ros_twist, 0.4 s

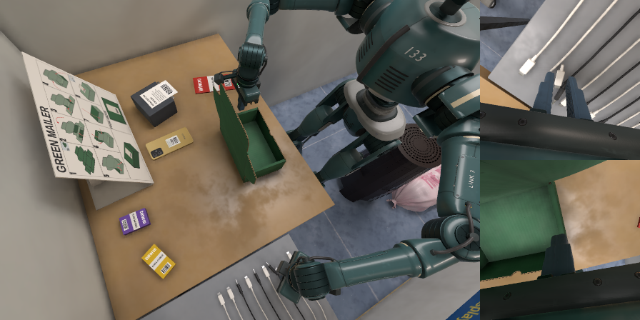R 496 -102 121, 6 0 -100, 6 -100 0, 0. L 544 439 36, 0 0 -100, 77 64 -1, 18. Base. Camera 709 345 766, -20 -36 -91, -94 33 7

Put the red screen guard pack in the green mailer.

right_twist: {linear: {x: 0.000, y: 0.000, z: 0.000}, angular: {x: 0.00, y: 0.00, z: 0.00}}
right_gripper: {position: 0.000}
left_twist: {linear: {x: 0.000, y: 0.000, z: -0.034}, angular: {x: 0.00, y: 0.00, z: 0.00}}
left_gripper: {position: 0.018}
cmd_vel: {linear: {x: 0.000, y: 0.000}, angular: {z: 0.000}}
